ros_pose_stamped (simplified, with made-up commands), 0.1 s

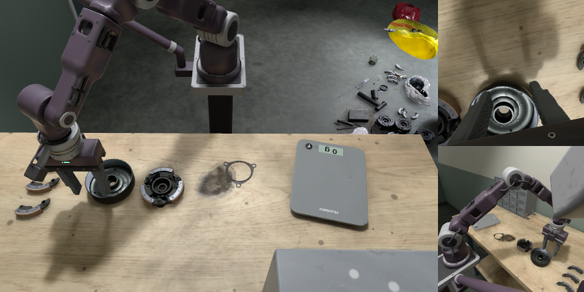R 491 -277 58, 0 0 -100, 0 -100 0, 54. Camera 871 22 678, -63 -2 -78, -2 100 -1
pose: {position: {x: 0.4910, y: -0.2770, z: 0.0578}, orientation: {x: -1.000, y: 0.000, z: 0.000, w: 0.000}}
gripper: {position: 0.0544}

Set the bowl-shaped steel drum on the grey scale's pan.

pose: {position: {x: 0.4707, y: -0.2666, z: 0.0578}, orientation: {x: -1.000, y: 0.000, z: 0.000, w: 0.000}}
